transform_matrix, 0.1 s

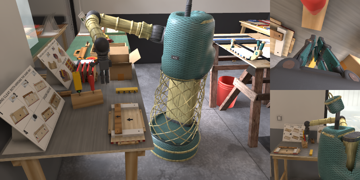R 690 -267 139, 0 0 -100, -66 -75 1, 8. Base. Camera 1473 478 695, -72 -47 -51, -55 83 0
matrix: 0.749 -0.663 -0.004 0.690 -0.663 -0.749 -0.004 -0.267 0.000 0.006 -1.000 0.139; gripper: 0.008
base: 0.000 0.000 0.000

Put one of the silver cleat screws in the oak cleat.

matrix: 0.749 -0.663 -0.003 0.718 -0.663 -0.749 0.003 -0.216 -0.004 0.000 -1.000 0.123; gripper: 0.000
